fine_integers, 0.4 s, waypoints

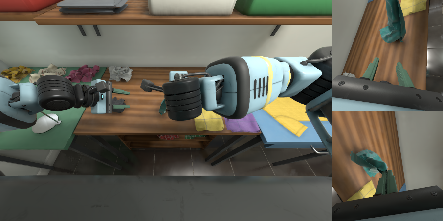R 506 -32 981, 79 -1 -62, 62 0 79, 2. L 502 167 922, 48 -57 -67, -82 -1 -58, 45. Base. Head 0 54. Camera 197 0 1271, 58 0 -81, 0 -100 0
50593,-3248,98120,16826,16734,8140,178,50155,16698,92219,-18230,22088,-12823,4452,0,0,0,16,9492

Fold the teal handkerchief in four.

50348,-3310,100161,16885,16793,8076,0,50412,16203,92111,-19092,23079,-14089,4452,28,-6,0,6,9482
